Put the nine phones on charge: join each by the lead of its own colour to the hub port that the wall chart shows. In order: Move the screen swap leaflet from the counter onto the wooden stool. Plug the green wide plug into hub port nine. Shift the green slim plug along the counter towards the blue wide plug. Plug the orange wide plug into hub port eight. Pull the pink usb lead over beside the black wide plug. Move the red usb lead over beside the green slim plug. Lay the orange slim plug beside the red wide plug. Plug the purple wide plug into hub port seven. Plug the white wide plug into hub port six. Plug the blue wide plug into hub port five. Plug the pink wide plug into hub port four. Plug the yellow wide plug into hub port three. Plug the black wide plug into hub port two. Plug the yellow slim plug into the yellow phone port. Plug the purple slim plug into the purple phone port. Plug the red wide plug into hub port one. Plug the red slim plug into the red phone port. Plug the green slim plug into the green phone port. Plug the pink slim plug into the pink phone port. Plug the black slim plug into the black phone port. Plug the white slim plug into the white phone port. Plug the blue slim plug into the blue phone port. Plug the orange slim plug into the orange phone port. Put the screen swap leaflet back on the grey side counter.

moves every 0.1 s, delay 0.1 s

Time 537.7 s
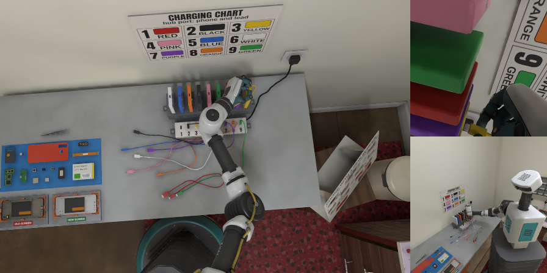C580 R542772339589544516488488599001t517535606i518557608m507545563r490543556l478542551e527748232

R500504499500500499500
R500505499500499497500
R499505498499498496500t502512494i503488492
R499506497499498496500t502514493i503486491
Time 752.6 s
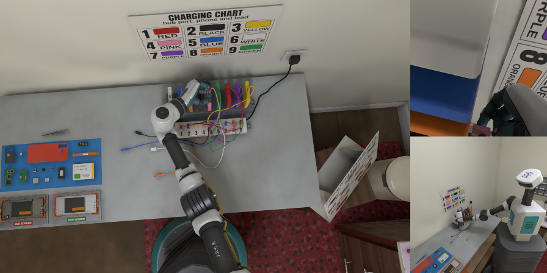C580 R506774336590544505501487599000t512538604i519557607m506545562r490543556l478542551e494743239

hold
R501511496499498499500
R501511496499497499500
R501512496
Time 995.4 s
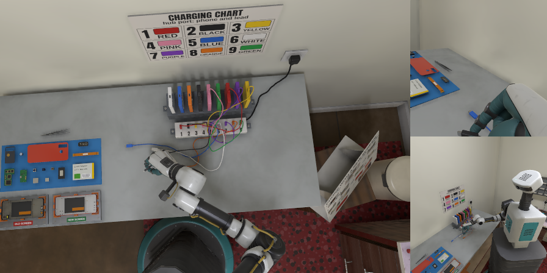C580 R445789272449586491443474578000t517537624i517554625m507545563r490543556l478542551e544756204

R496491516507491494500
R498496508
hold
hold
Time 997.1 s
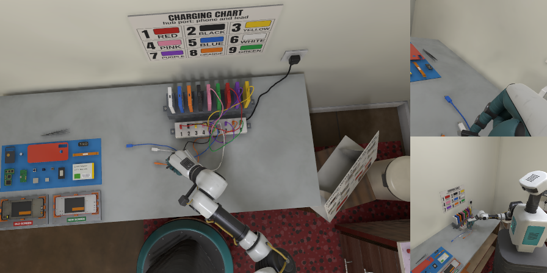C580 R466785272458591502443472577000t517537624i517554625m507545563r490543556l478542551e550754189

hold
hold
R502497506505497498500
R505492512510494495500
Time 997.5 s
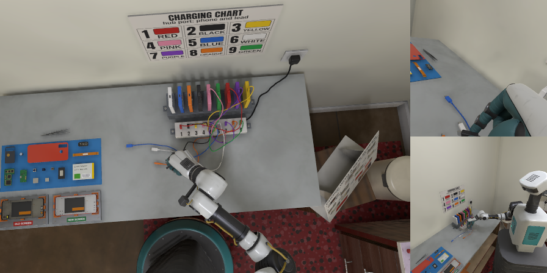C580 R466785272458591502443472577000t517537624i517554625m507545563r490543556l478542551e550754189

R509486520516491493500
R512482525521488491500
R516478530526486489500
R517477532528485487500t502513496i501488495
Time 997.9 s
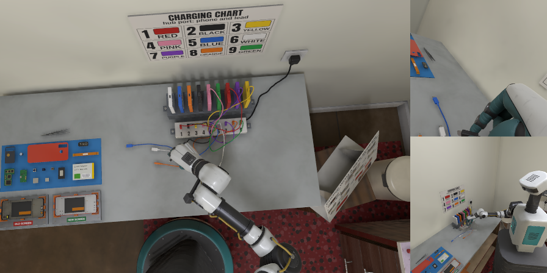C580 R471779280466592517431463562000t517537624i517554625m507545563r490543556l478542551e554748195

R518476533529485486500t503515495i502486494
R518474533530485486500t503517494i503484493
R519475532530486486500t502515495i502487495
R520476532531487485500t501513496i500489496
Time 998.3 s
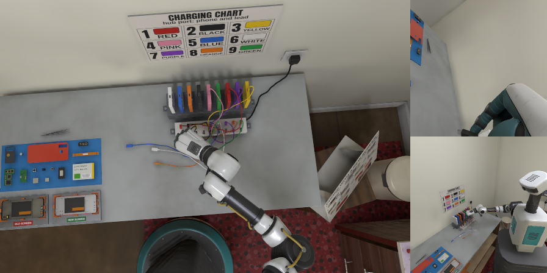C580 R479768295476584548413460528000t518537624i518554625m507545563r490543556l478542551e560735203

R520479530531489485500t501510497i499491497
R520482529530491484500
R521489528530493483500
R521496528528494484500i502490496
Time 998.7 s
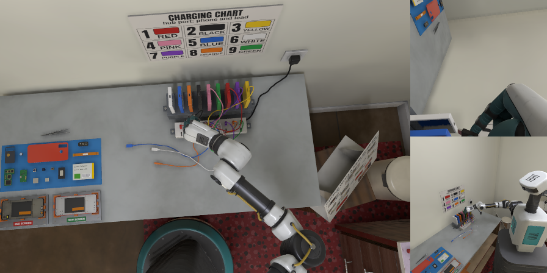C580 R489757311483558580403478496000t518537624i516554626m507545563r490543556l478542551e564724208

R514505531518497489500
R503511535
R495515535499499499500
R494517529490499499500t501513495i502488495
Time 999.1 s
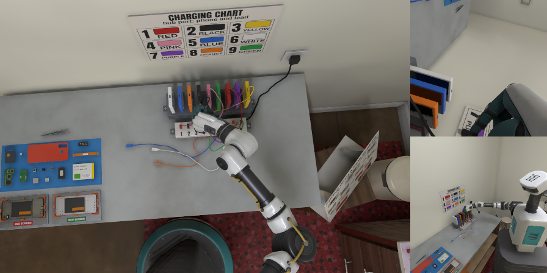C580 R495758323487542590401492489000t518537625i517554625m507545563r490543556l478542551e556732210

R496516521483500498500t501516494i502485494
R498513514483500498500t501518493i503483493
R499509509488500499500t501520492i503481491
R499505504494500499500t501516494i502484493
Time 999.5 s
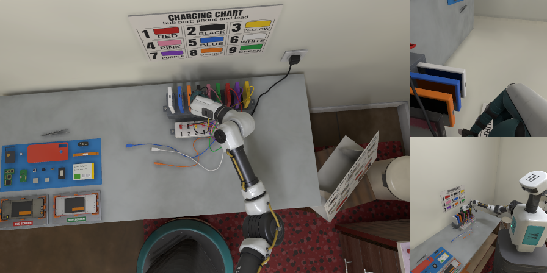C580 R493765333486558580401491489000t518537624i517554625m507545563r490543556l478542551e539739220

Rt501509497i497489495
Rt503510497i497490496
Rt504510497i500491496
R500500499i501491497
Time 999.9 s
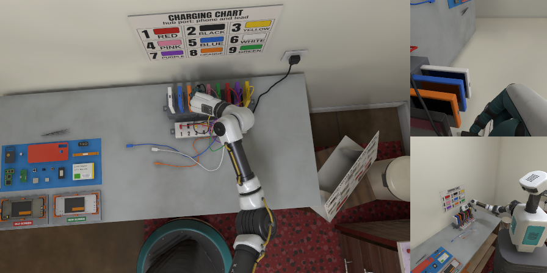C580 R493767334487562577401491490000t517536624i517553625m507545563r490543556l478542551e535739223

hold
hold
R499500499501500499500
R499502499504500495500t501516495i502485494
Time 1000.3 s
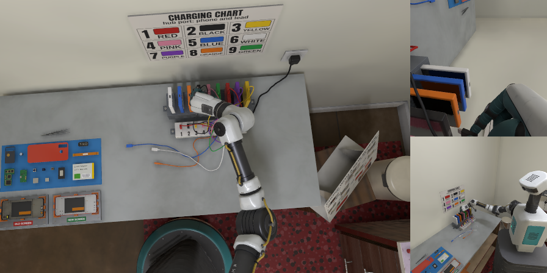C580 R493767334487562577401492490000t519537624i517554625m507545563r490543556l478542551e535739223

R498505499507499491500t501520493i503482492
R498507499508499490500t501520492i503481491
R498505500507499491500t501520492i504481491
R498503500i503480491
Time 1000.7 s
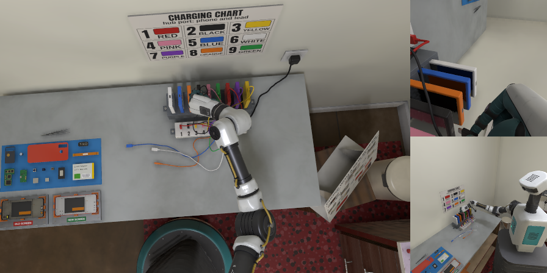C580 R493768334492557582401502489000t519538624i517554625m507545563r490543556l478542551e534741221

R499501499
hold
hold
hold
R499502500499499499500
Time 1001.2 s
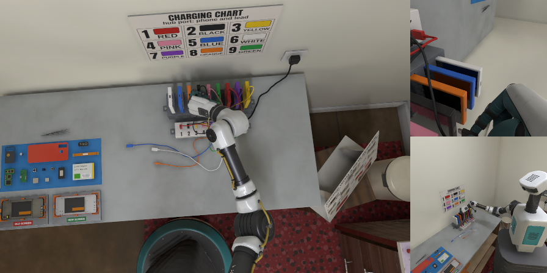C580 R493769334494555584401507488000t518538624i516554625m507545563r490543556l478542551e534742221

R499503500497498498500
hold
R500502499
R500503499
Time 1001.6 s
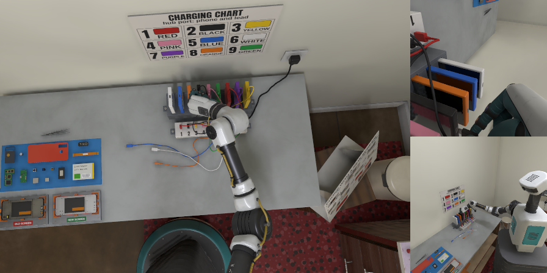C580 R493769335494557582401508486000t518538624i516554625m507545563r490543556l478542551e532742222

hold
R499502499
hold
R499502499
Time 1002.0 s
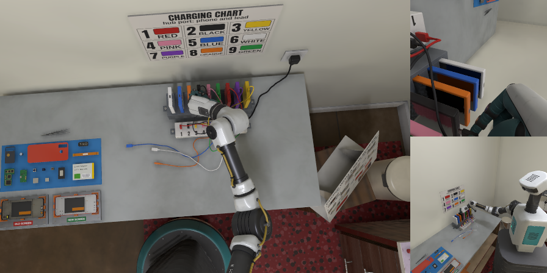C580 R493770335494557582401508486000t518538624i516554625m507545563r490543556l478542551e532742222

R499503499t502523490i505476488
Rt503527487i506472485
Rt503531485i506469482
Rt504535482i508466479
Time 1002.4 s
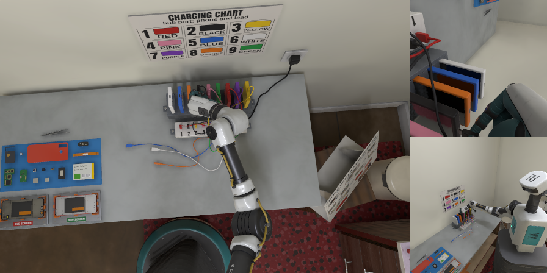C580 R493770335494557582401508486000t517538624i516554625m507545563r490543556l478542551e532742222

Rt505538479i509463475
Rt505540477i509461474
R500501500
R500499500499500500500t505539477
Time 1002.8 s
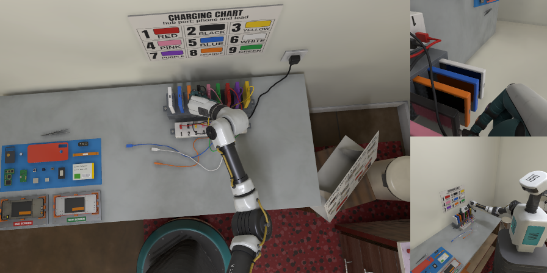C580 R493770335494557582401508486000t517539624i516554625m507545563r490543556l478542551e532742222

R500498500496500501500
R499498500494500502500t503532483i507466479r500501499
R499498499t502525489i506472486m500501498l500500499
Rt501518493i504480491
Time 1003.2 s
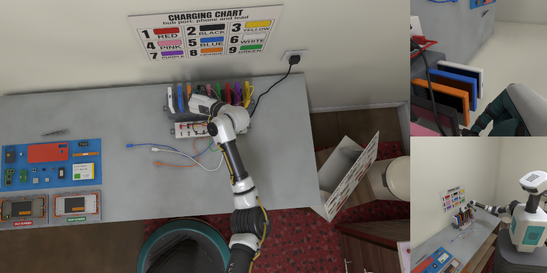C580 R493770335492561579401506486000t517539624i516554625m507545563r490543556l478542551e531741223

R500501499499500500500m500500499
Rm500499501
R499502499500500500500
R499503499
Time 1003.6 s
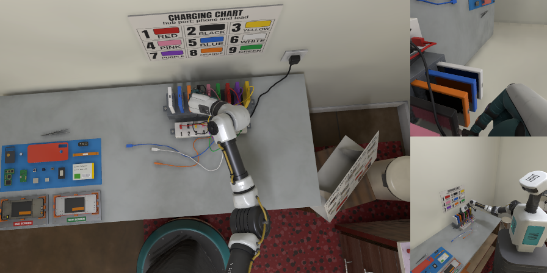C580 R493770335492562578401506486000t517538624i516554625m507545562r490543555l478542550e531740224

R499503499
R499503499t502523490i505476488r500500501l501500501
Rt503527488i506472485
Rt504531485i507468482
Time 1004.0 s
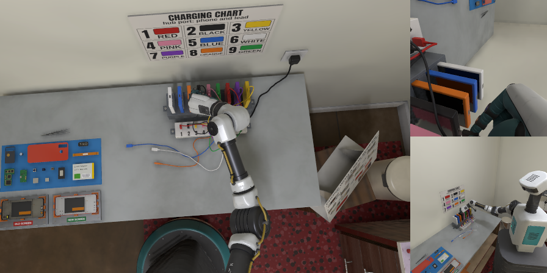C580 R493770335492562578401506486000t517538624i516554625m507545562r490543556l478542550e531740224

Rt505534482i508465479
Rt505538479i509462475
Rt505539477i509461473
hold
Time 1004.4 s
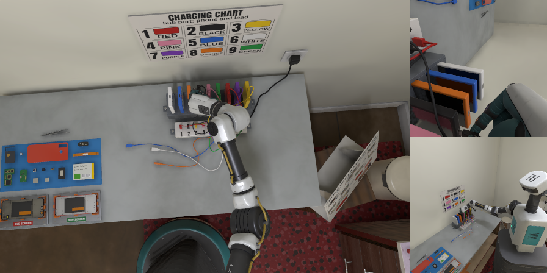C580 R493770335492562578401506486000t517539624i516554625m507545562r490543556l478542551e531741224

hold
R500501499
R499500499
R499499499
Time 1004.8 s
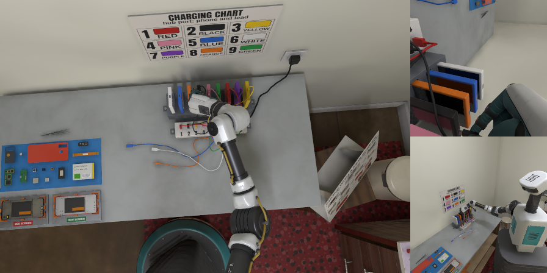C580 R493770334492562578401506486000t517539624i516554625m507545562r490543556l478542551e531741224

Rt505535481i509463476r500500499
Rt504528486i507469482l500500499
Rt502521491i505476488m500501499r500501498
R500501499t502518493i504479490r500500499
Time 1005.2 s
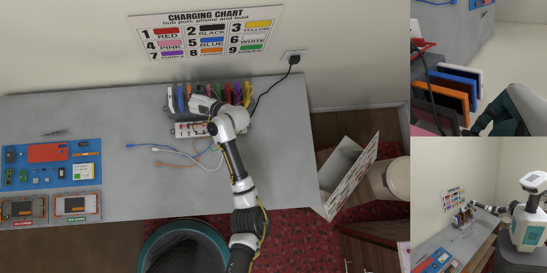C580 R493770334492562578401506486000t517538624i516554625m507545562r490543555l478542550e531740224

R500502499
Ri504480491m500500501l500500501
R499503499
R499503499t503524490i505476488m500499501r500500501
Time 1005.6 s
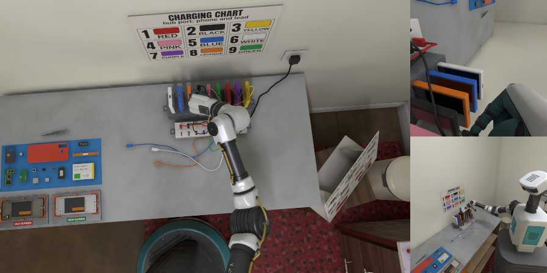C580 R493770334492562578401506486000t517537624i516553625m507546562r490543555l478542550e531740224

Rt503528488i506472485
Rt504531485i507469482l501500500
Rt505535482i508466479
Rt506538479i509463475
Rt506539477i509461473
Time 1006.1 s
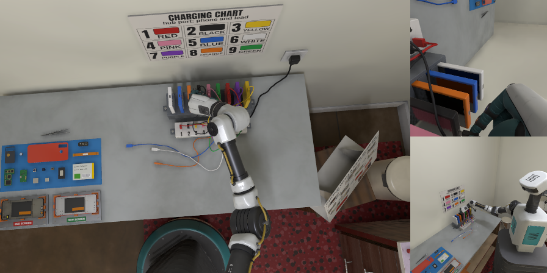C580 R493770334492562578401506486000t517538624i516553625m507545563r490543556l478542551e531741224

R500503499
R500503499500499501500
R501503499499499503500
R501503499499500504500
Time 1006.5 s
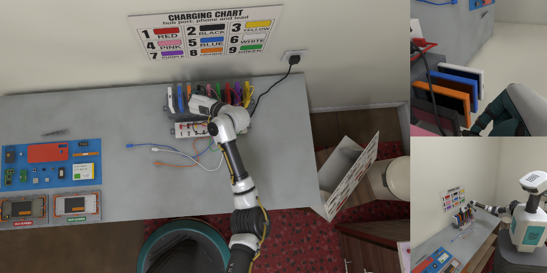C580 R493770334492562578401505485000t517539624i516554625m507545563r490543556l478542551e531740224

R500504499499502503500
R499504499499504502500
R499504499500504501500
R499505499500502500500
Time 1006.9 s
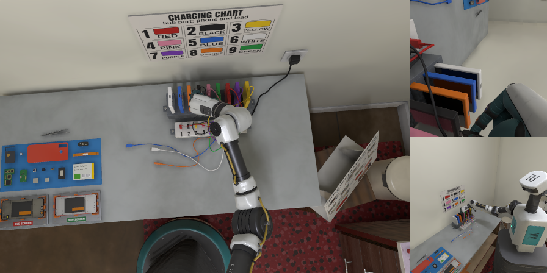C580 R493770334491562578401500488000t516539624i516554625m507545563r490543556l478542551e532740223

R500505499499499499500
R500505500
Rt506537479
hold
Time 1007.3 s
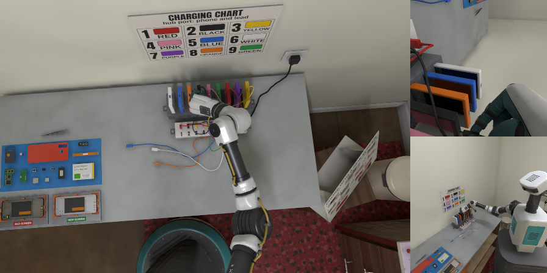C580 R493770334491562578401500488000t516539624i516554625m507545563r490543556l478542551e532741223

hold
R500506499500498500500
R501506499500497501500
R501506500499499501500
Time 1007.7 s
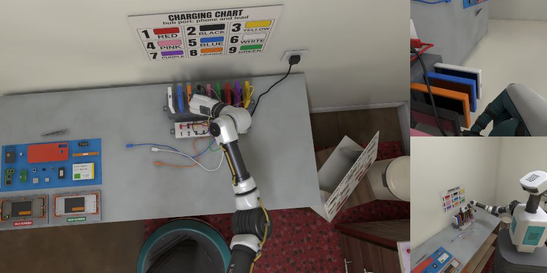C580 R493770334490562578401500487000t516539624i516554625m507545563r490543556l478542551e532740223

R501507500498501501500
R500507500499503500500
R500507500499504500500
R500508499
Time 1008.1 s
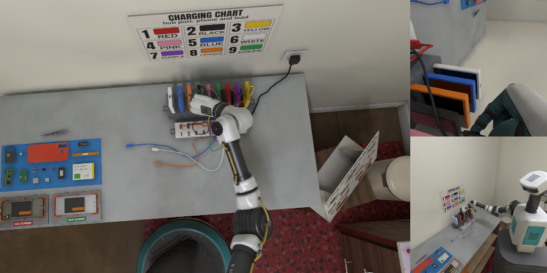C580 R493771334490562578401498488000t515540623i516554625m507545563r490543556l478542551e532740223

R501508500499499499500
R501508500t509537479i510460472
R501508500499499499500
hold
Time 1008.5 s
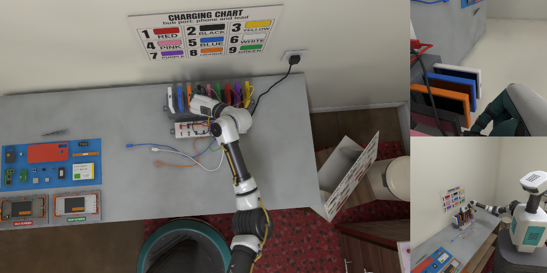C580 R493771334490562578401498488000t515540623i516554625m507545563r490543556l478542551e532740223

R501508500
hold
hold
R501508501499499502500
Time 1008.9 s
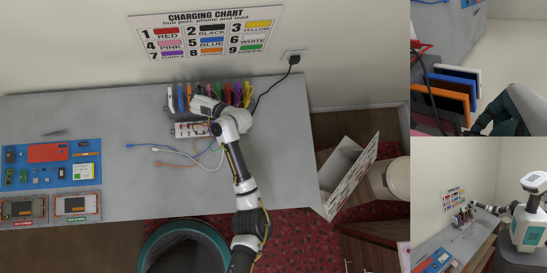C580 R493771334490562578401499488000t515540623i516554625m507545563r490543556l478542551e532740223

R502509501498499504500
R502509502498501505500
R502509502498503505500
R501509501499504503500
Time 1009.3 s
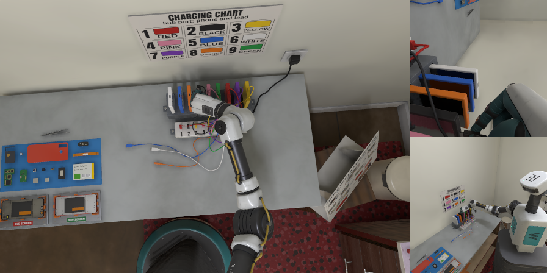C580 R494771335486561578401492488000t515540623i516555625m507545563r490543556l478542551e533739223

R500509500499503501500
hold
hold
R500509500499499499500
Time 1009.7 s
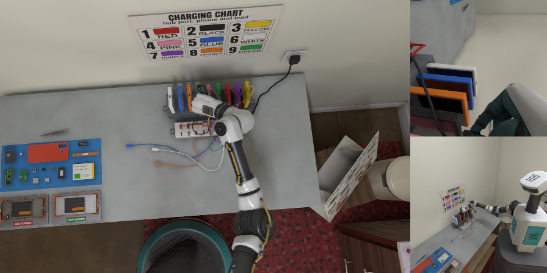C580 R494771335487561578401490492000t515540623i516555625m507545563r490543556l478542551e534740223

hold
hold
R500509501499498500500t510536480
R501509501499497500500
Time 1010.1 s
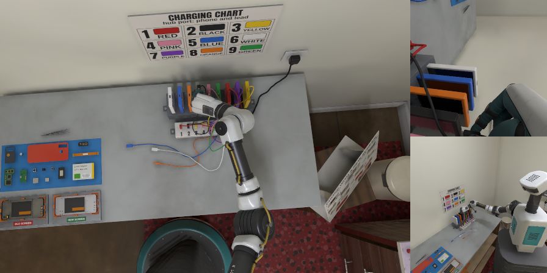C580 R494771335486561578401490490000t515540623i516555625m507545563r490543556l478542551e534740223

R501510501499499499500
R500511501499501499500
R500512501499503499500
R500512500499504499500
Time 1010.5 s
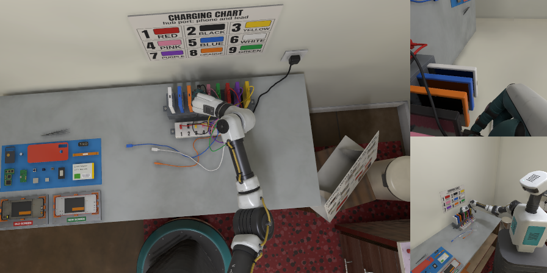C580 R494771335485561578401490489000t516540624i516554625m507545563r490543556l478542551e533739224

R500512499498502499500t505538477i509461474
R500512500498499499500
R500512500
R500509501
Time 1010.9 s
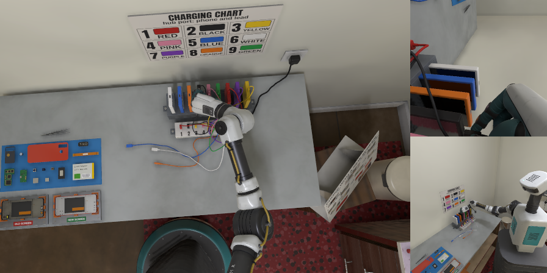C580 R494772335486562577401490491000t513541623i516556625m507545563r490543556l478542551e533740223

Rt508536479i509459473
hold
hold
R500504500
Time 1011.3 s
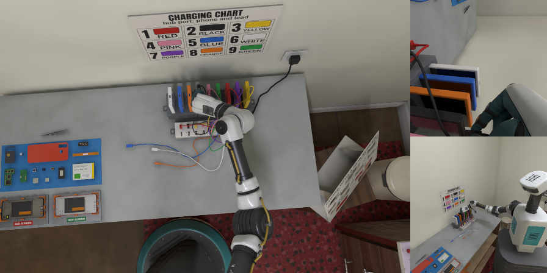C580 R494772335486562577401490491000t513542622i516556626m507545563r490543556l478542551e533740223

R499500499
R499499499
R499499500
hold
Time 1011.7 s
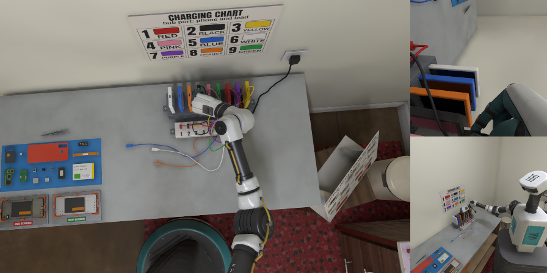C580 R494772335487563577401490491000t514541623i516556626m507545563r490543556l478542551e533740223

R499499499t507530484i508464479r500500499
Rt505523490i505471485m500501499r500501498l500500499
Rt505516494i504478491
Rt504517494i504479491r499500500
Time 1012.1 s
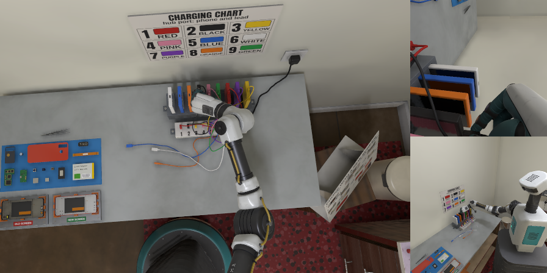C580 R494772335487563577401490491000t515540623i517555625m507546562r490544555l478542550e533740223

Rl500500501
Rt504520492i504480491m500499501
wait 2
R499499499
hold
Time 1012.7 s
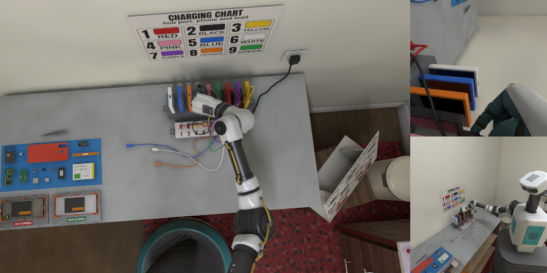C580 R494772335487563577401490491000t515539624i516555626m507545562r489543555l477542551e533740223

hold
hold
R499500499t503518493i503482492
R499501499t503514495i503486494
Rt501505498i501495498
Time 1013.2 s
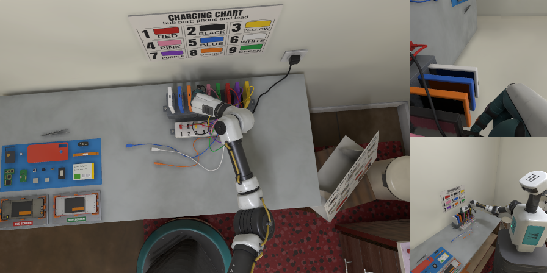C580 R494772335487563577401490491000t516538624i516555626m507545562r489543555l477542551e533740223

R500501499t500499500i499501500
Rt499497500i498503500
Rt500495500i499504500
Rt500493500i499507499m500499505r500498504l501498503
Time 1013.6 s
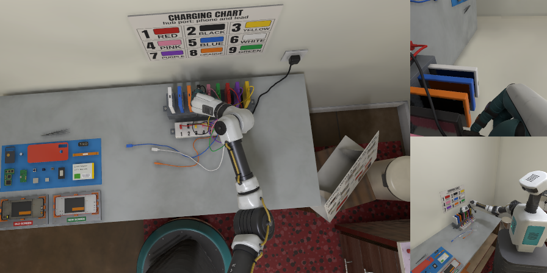C580 R494772335487562577401490491000t516537624i516557626m507545563r489543555l477542551e533740223

Rt500495500i499505500m500499504r501496505l501497504
Rm500499507r500499505l501499503
R499500498r500500503l501499505
R500497495m499501504r500500502
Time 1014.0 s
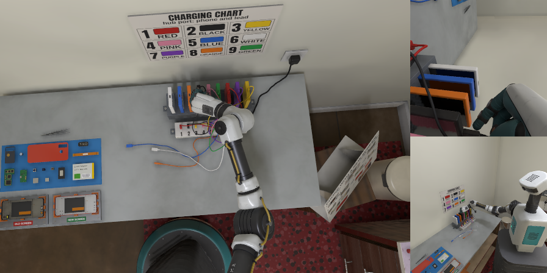C580 R494772335487563577401490491008t515531624i515563626m507544567r490540560l478540554e533740223

R501493491m499501503r500500502l501499504
R501489488r500500502
R501487485m500500502r500500502
R501484481r500500502l500500501
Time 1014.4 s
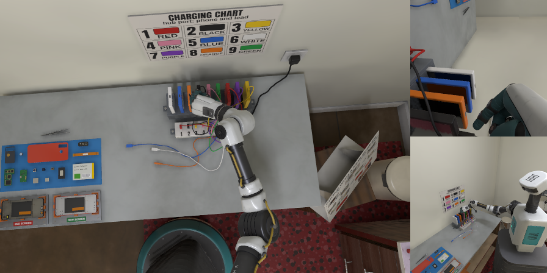C580 R494769332487562577401490491008t515531624i515563626m506544572r490541563l479539559e538740220

R500482478m500500501r500500502
R499483480m500499501
R499488485
R499494492
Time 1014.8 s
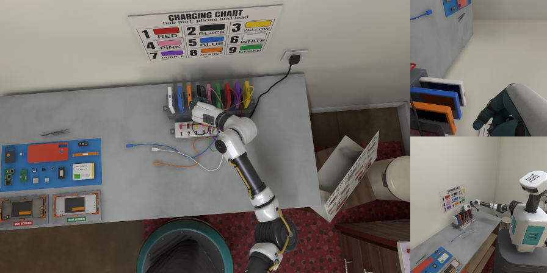C580 R494761323487562577401490491008t515530624i515563626m506544574r490541565l478539560e551734215

R499499497500499500500
hold
Rr500499501
R500499498t500498500i500502500
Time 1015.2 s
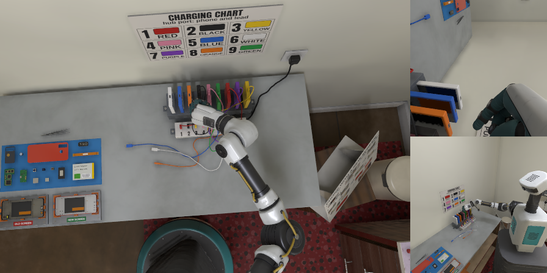C580 R494760322486562577401490490008t515530624i515563626m506543574r490541565l478539560e552733214

R499493490
R498488482498501501500
R494490475491505504500
R489496473484509509500
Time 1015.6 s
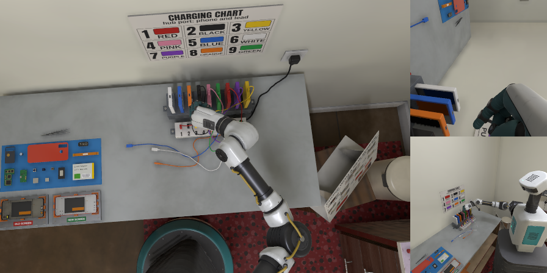C580 R494757318487563576401490491010t515529624i515564626m506543574r490540566l478539560e557728213

R484506474478513513500
R482515477475516517500
R483521481475518518500
R486524484476520518500
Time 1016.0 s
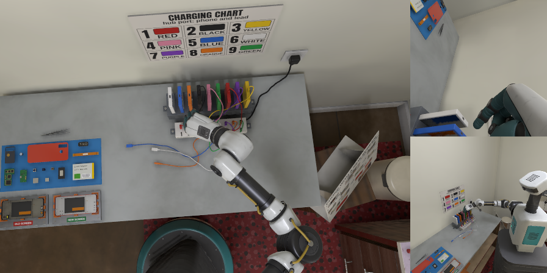C580 R488760307485580558405473513010t515529624i515565626m506543574r490540566l478539560e561726210

R486526485477522517500
R484528484477523518500
R482528483478523518500
R482529482479524517500
